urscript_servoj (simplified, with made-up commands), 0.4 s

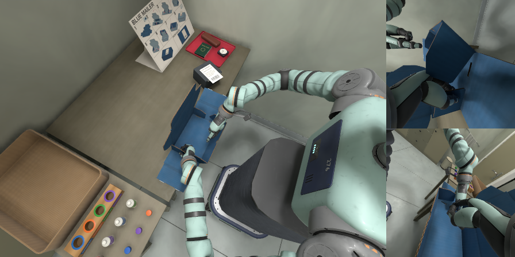R joints 34 40 -42 118 76 -81 17, 386 -70 847, 0 -2 -100, 37 93 -2, 0, tips 28 66 80, 23 88 103, 4 34 54. L joints 36 38 -55 100 47 -40 -31, 482 60 779, 62 -1 -79, 1 100 -1, 0, tips 12 -33 104, 18 -42 106, 4 -43 104. Torso joints 259. Base. Camera 354 274 1574, 16 -40 -91, -89 -46 5
right: servoj([0.5886, 0.6943, -0.7379, 2.0642, 1.3263, -1.4149, 0.2920])
right: rq_move(255)
right: set_thumb([0.028, 0.066, 0.080])
right: set_index([0.023, 0.088, 0.103])
right: set_middle([0.004, 0.034, 0.054])
left: servoj([0.6197, 0.6633, -0.9516, 1.7452, 0.8185, -0.7049, -0.5338])
left: rq_move(255)
left: set_thumb([0.012, -0.033, 0.104])
left: set_index([0.018, -0.042, 0.106])
left: set_middle([0.004, -0.043, 0.104])
set_torso([0.259])
set_base([0.000, 0.000, 0.0000])

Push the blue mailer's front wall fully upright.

right: servoj([0.2709, 0.6808, -0.7421, 2.2548, 0.9169, -1.2823, 0.4438])
right: set_thumb([0.028, 0.066, 0.079])
right: set_index([0.024, 0.092, 0.102])
right: set_middle([0.004, 0.033, 0.054])
left: servoj([0.6273, 0.6569, -0.9618, 1.7185, 0.8268, -0.6923, -0.5479])
left: set_thumb([0.018, -0.057, 0.092])
left: set_index([0.016, -0.022, 0.095])
left: set_middle([0.004, -0.039, 0.101])
set_base([0.000, 0.000, 0.0001])
